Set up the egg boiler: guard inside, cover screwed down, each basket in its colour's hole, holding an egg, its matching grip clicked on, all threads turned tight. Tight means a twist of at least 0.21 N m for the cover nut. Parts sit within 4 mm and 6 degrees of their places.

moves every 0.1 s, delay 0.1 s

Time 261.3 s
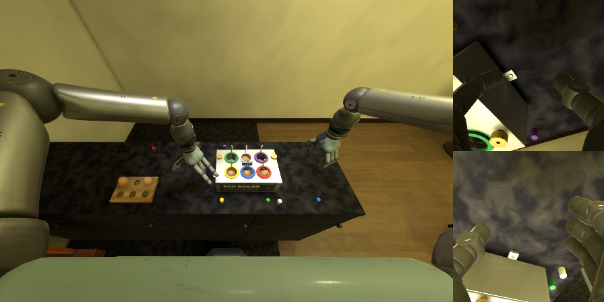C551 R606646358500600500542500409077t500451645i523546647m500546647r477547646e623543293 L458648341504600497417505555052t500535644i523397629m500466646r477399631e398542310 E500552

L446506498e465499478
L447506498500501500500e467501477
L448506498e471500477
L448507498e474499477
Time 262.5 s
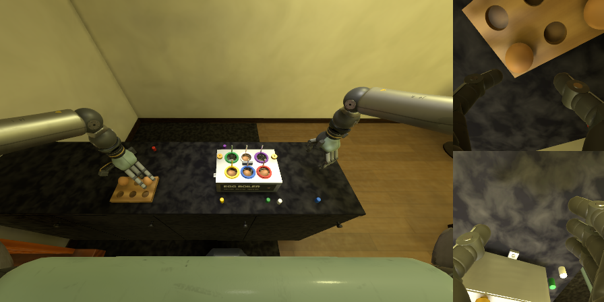C551 R606645358500600500542500409077t500451645i523546647m500546647r477547646e624543294 L387655339504600498418505557052t500535644i523397629m500466646r477399631e365549278 E500552

L452505498
L461505499
L469504499
L480502499
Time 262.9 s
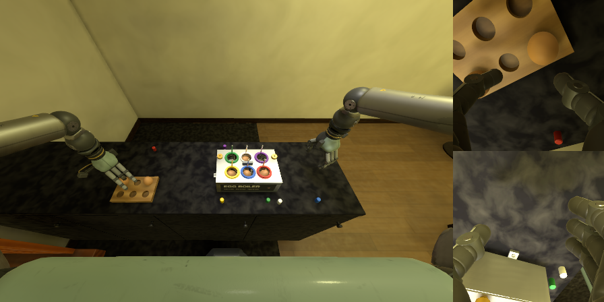C551 R606645358500600500542500409077t500451645i523546647m500546647r477547646e624543294 L371657339504600498418505557052t500535644i523397629m500466646r477399631e364550275 E500552

L487501499
L494501499e500504501
hold
hold
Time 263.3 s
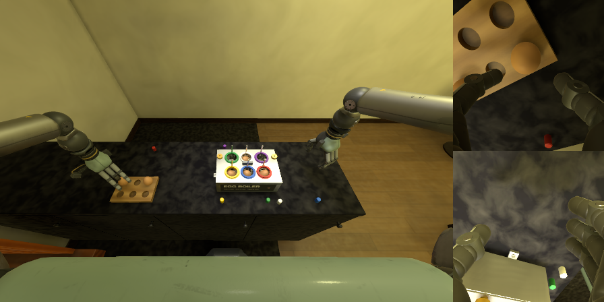C551 R606645358500600500542500409077t500451645i523546647m500546647r477547646e624543294 L365657339504600498418505557052t500535644i523397629m500466646r477399631e363551274 E500552

hold
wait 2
L502500499
L503500499
hold
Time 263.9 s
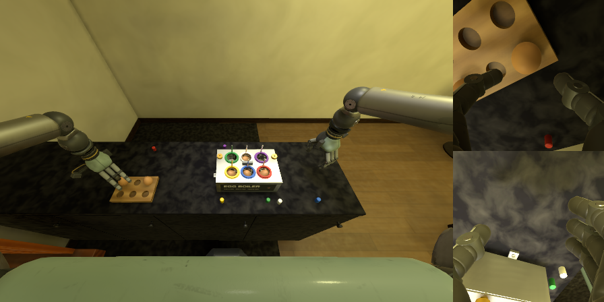C551 R606645358500600500542500409077t500451645i523547647m500546647r477547646e624543294 L366657339504600498418505557052t500535644i523397629m500466646r477399631e363551274 E500552

hold
hold
L503508499500501500500
L505517500
L504523500
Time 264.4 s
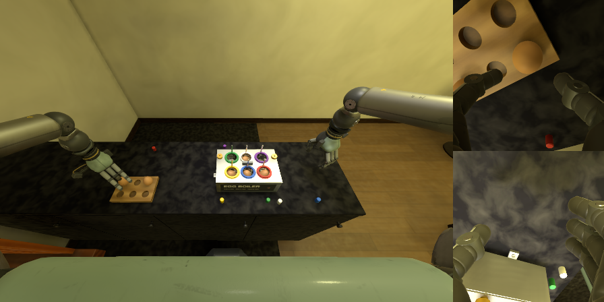C551 R606645358500600500542500409077t500451645i523547647m500546647r477547646e624543294 L367659339504600498418505558052t500535644i523397629m500466646r477399631e364553276 E500552

L502525499t500499500m500501500r500498498
L500522498t500495500m500504500
L500516499
L501509499m500504500
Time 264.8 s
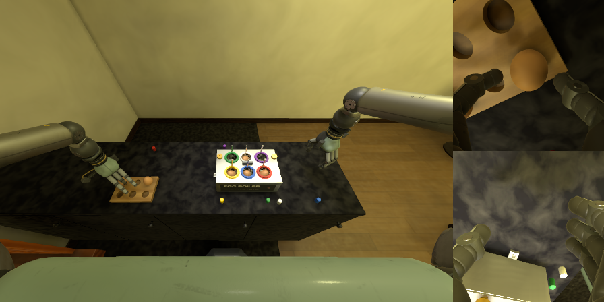C551 R606645358500600500542500409077t500451645i523547647m500546647r477547646e624543293 L367669339504600497418505558048t500533645i523397629m500468646r477400631e366556278 E500552

Lt500496500m500504500
Lt500496500m500504500
L500500498t500496500m500504500
Lt500496500m500504500
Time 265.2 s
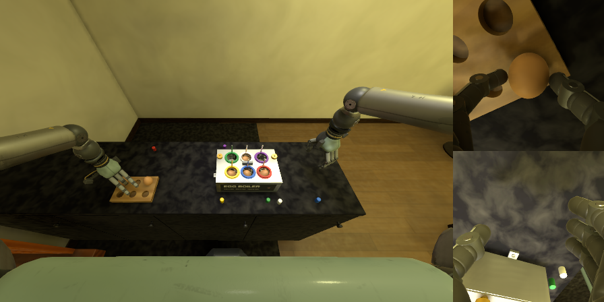C551 R606645358500600500542500409077t500451645i523546647m500546647r477547646e624543293 L367670339504600498418504558039t500529645i523397629m500472646r477400631e366557279 E500552

Lt500501500m500504500
Lt500499500m500502500r500498498
Lt500495499i500504503m500507498r500500499
L500501499t500491498i500506505m500512497r500503503
Li500506505r500506505
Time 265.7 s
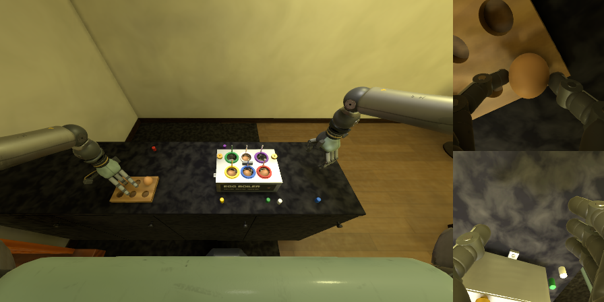C551 R606645358500600500542500409077t500451645i523547647m500546647r477547646e624543293 L367670339504600498418504558036t500528645i523400631m500475646r477402633e366557279 E500552

Lt500491498i500506505m500512497r500506504
Lt500491498i500506505r500506504
L500499499i500507505m500512497r500505503
L501490499i500507504r500507504
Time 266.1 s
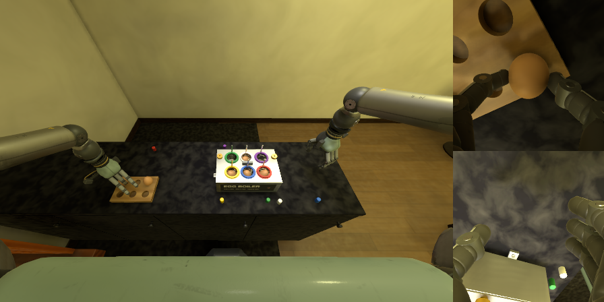C551 R606645358500600500542500409077t500451645i523547647m500546647r477547646e624543293 L367670339504600498418504558034t500527645i523406637m500475646r477409638e366557278 E500552

L504479500500501501500i500506504r500507504
L516471502500504500500i500507504r500507504
L531469504500508500500i500507504r500506503
L541475505500513500500e506486510
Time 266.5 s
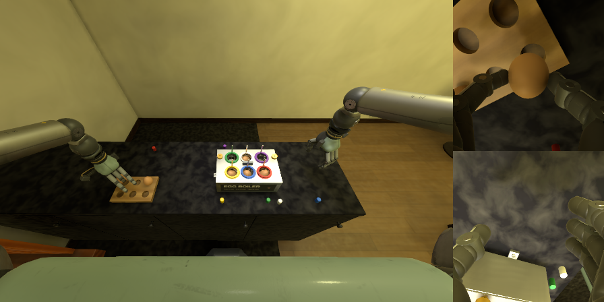C551 R606645358500600500542500409077t500451645i523546647m500546647r477547646e624543294 L372661340504600498421504561034t500527645i523415642m500475646r477416643e365552277 E500552

L549481507500517500500r500504502e510488517
L552486507500519500500i500503501r500504501e515490522
L552488507500520500500
L552489507500519500500
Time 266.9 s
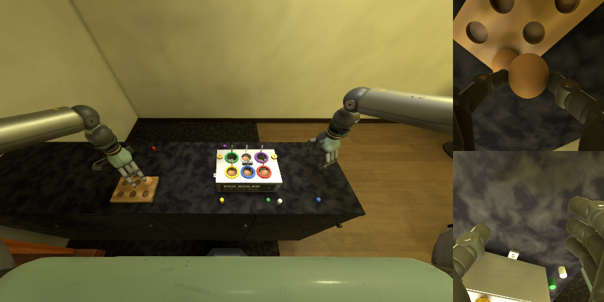C551 R606645358500600500542500409077t500451645i523546647m500546647r477547646e624543294 L393653343502600497440504580034t500527645i523420644m500475646r477422645e369548285 E500552

L552489507500519500500i500502501
L553489507500520499500
L553489507500520499500
L552489507500519500500e531490529
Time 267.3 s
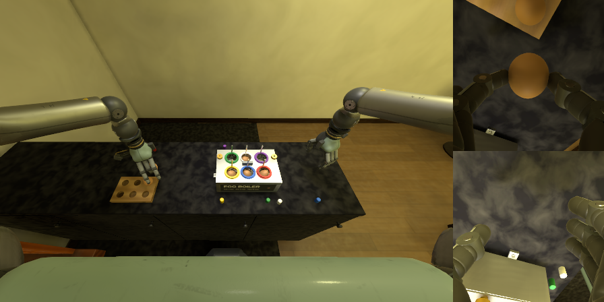C551 R606645358500600500542500409077t500451645i523546647m500546647r477547646e624543293 L417648347502600496466504594034t500527645i523422645m500475646r477423645e379546296 E500552

L551489507500519500500e535488529
L552489507500520500500
L551490507500519500500
L552489507500519499500
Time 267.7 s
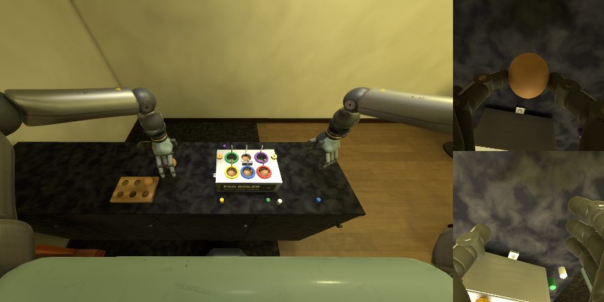C551 R606645358500600500542500409077t500451645i523547647m500546647r477547646e623543293 L440643351500600496496504600034t500527645i523422645m500475646r477423645e394541308 E500552

L551489507500520499500
L551489507500520500500
L551489508500519500500e548488517
L552489508500519500500
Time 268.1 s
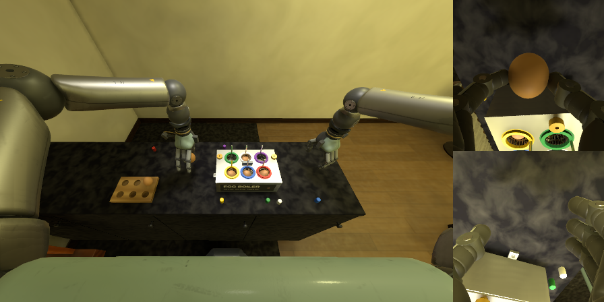C551 R606645358500600500542500409077t500451645i523547647m500546647r477547646e624543293 L463638355499600496525505597034t500527645i523422645m500475646r477423645e413538316 E500552

L552489507501520499500
L551489507501520499500
L550490507500519500500
L548492507500518500500
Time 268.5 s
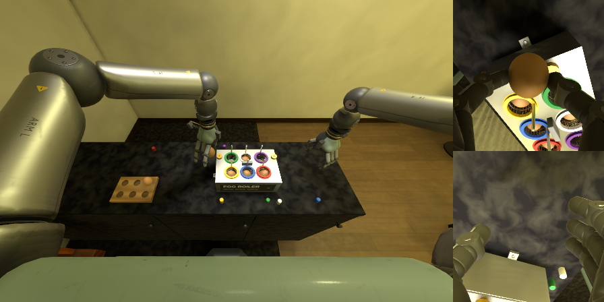C551 R606645358500600500542500409077t500451645i523546647m500546647r477547646e623543293 L486632359498600496553504584034t500527645i523422645m500475646r477423645e435535320 E500552

L544495506501516499500
L534500504501512499500
L521504502500507500500
L509504501500503500500
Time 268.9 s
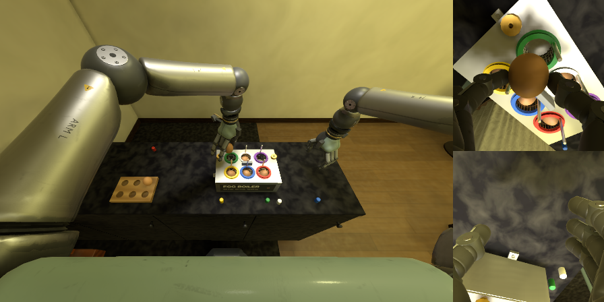C551 R605645358500600500542500409077t500451645i523547647m500546647r477547646e623543293 L503631362497600497570504571034t500527645i523422645m500475646r477423645e451535320 E500552

hold
hold
hold
hold
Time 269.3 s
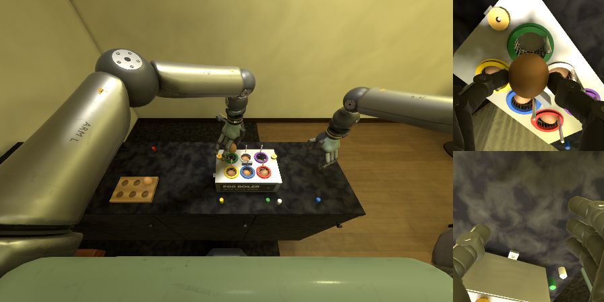C551 R605645358500600500542500409077t500451645i523547647m500546647r477547646e623543293 L505632363497600497571504570034t500527645i523422645m500475646r477423645e452536320 E500552

hold
L498501498
hold
L497500498
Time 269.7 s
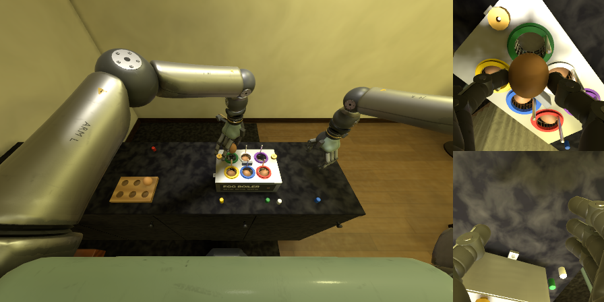C551 R605645358500600500542500409077t500451645i523546647m500546647r477547646e623543293 L505632362497600497571504570034t500527645i523422645m500475646r477423645e452536320 E500552

L498500498
hold
hold
L500511499
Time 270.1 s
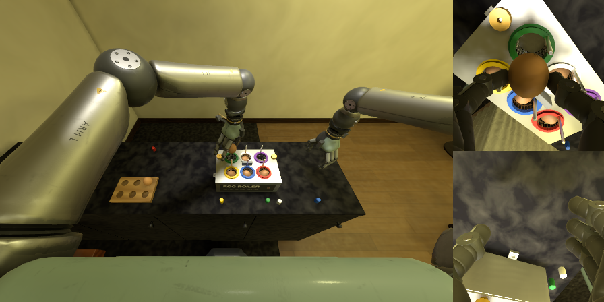C551 R605645358500600500542500409077t500451645i523547647m500546647r477547646e623543293 L505632362497600497571504570034t500527645i523422645m500475646r477423645e452536320 E500552

L500522500
L500529500
L499531500
L499527499
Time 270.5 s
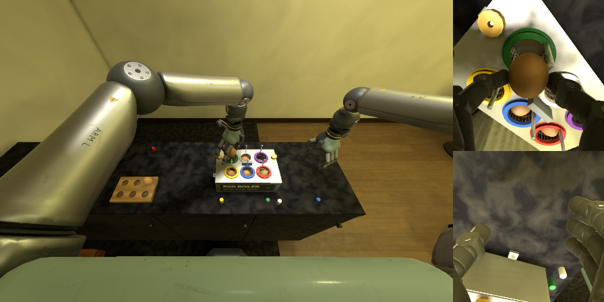C551 R605645358500600500542500409077t500451645i523547647m500546647r477547646e623543293 L505643363497600497571504570034t500527645i523422645m500475646r477423645e454543320 E500552

L498519498
L499509499
L499503499
hold
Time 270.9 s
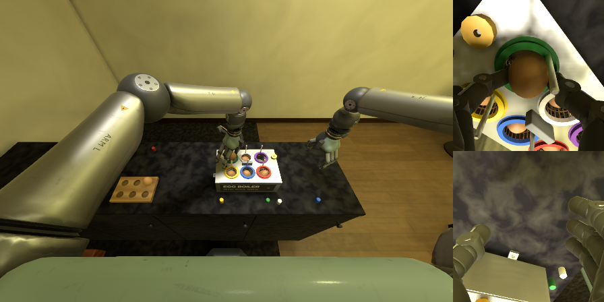C551 R605645358500600500542500409077t500451645i523547647m500546647r477547646e623543293 L505648363497600497571504570034t500527645i523422645m500475646r477423645e455546321 E500552

Lt500494499m500510498
Lt500498499m500503499
Lt500501500m500499500
hold
Lt500501500
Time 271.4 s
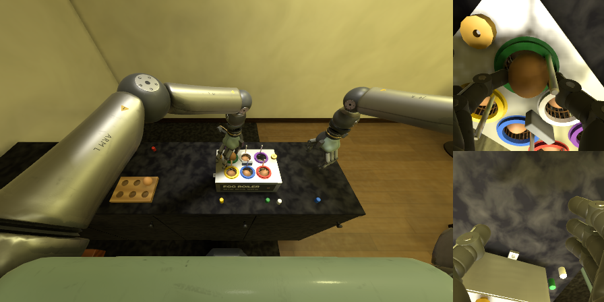C551 R605645358500600500542500409077t500451645i523546647m500546647r477547646e623543293 L505648363497600497571504570037t500528645i523422645m500473646r477423645e455546321 E500552

Lt500502500i500497499m500499500r500497499
Lt500505500i500486493m500495500r500486493
Li500485491r500485492
Li500488492r500483490
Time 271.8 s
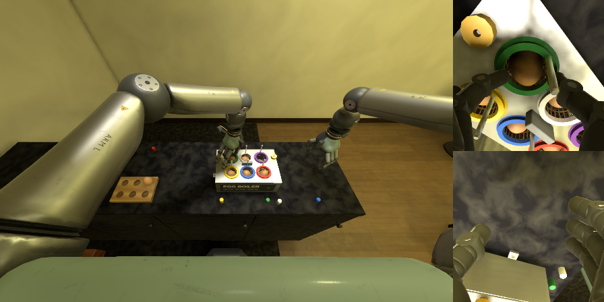C551 R605645358500600500542500409077t500451645i523546647m500546647r477547646e623543293 L505648363497600497571504570042t500530645i523413641m500471646r477415641e455546321 E500552

Lr500487491
Li500487490r500491493
Lr500496496
Lr500496496
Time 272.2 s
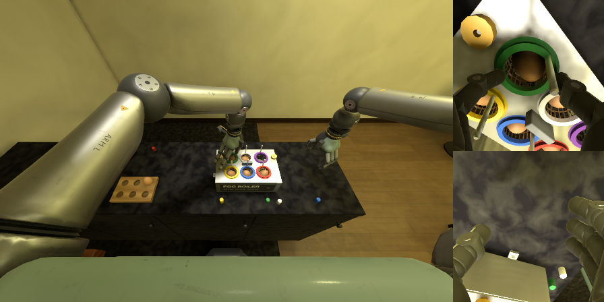C551 R605645358500600500542500409077t500451645i523546647m500546647r477547646e623543293 L505648363497600497571504570046t500533645i523405636m500469646r477401633e455546321 E500552

Lr500496496
Lr500496496
L499499498t500502500m500498500
L498490498t500503500m500497500
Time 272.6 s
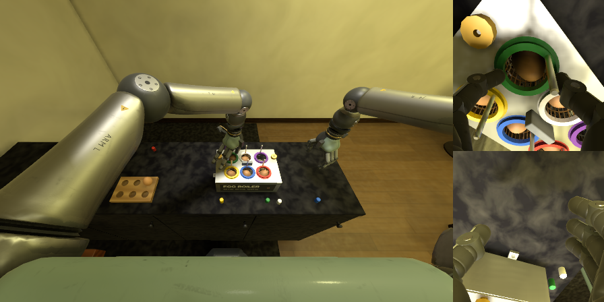C551 R605645358500600500542500409077t500451645i523547647m500546647r477547646e623543293 L505648363497600497571504570047t500533645i523399630m500468646r477402633e455546321 E500552

L498480498500498500500m500498500
L496468498500493500500r500496496
L490461497500489500500
L476465494501485500500r500494494e474470498
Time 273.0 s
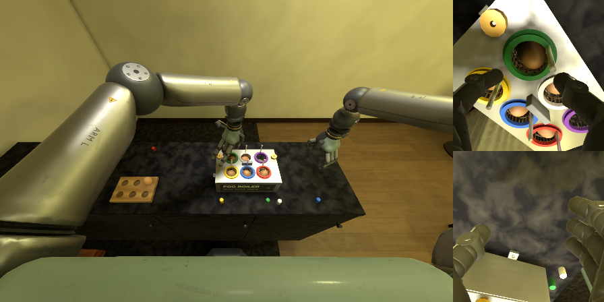C551 R605645358500600500542500409077t500451645i523546647m500546647r477547646e623543293 L503635363497600497564504577051t500535645i523399630m500467646r477402633e450538320 E500552

L462477490500482500500e463475498
L452492488500481500500e454488498
L448506487500481500500r500496496e451501498
L449514488499482500500e453507496
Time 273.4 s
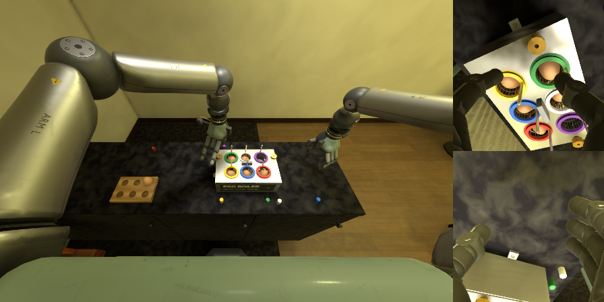C551 R605645358500600500542500409077t500451645i523547647m500546647r477547646e623543293 L485630358498600497540503591051t500535645i523399630m500467646r477401632e430532319 E500552

L450516488499481500500e454507493
L452516487500482500500e457509491
L451516487500482500500e456510488
L450516488500481500500r500496496
